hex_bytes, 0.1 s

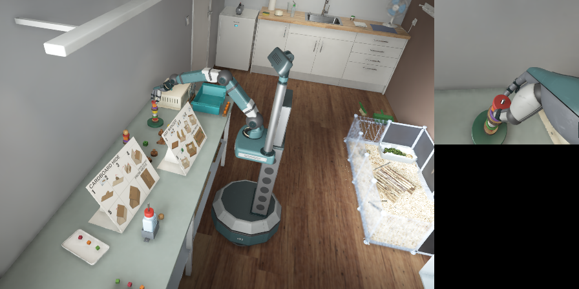R -360 1102 1929, -29 92 -27, -68 0 74, 20, tips 16 22 124, 15 70 125, 7 45 63. Base. Camera 2074, 5 60 80, 100 -8 0

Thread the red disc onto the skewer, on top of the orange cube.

7FF802805800800800CBE8007CC80D80083480D800800800800800800
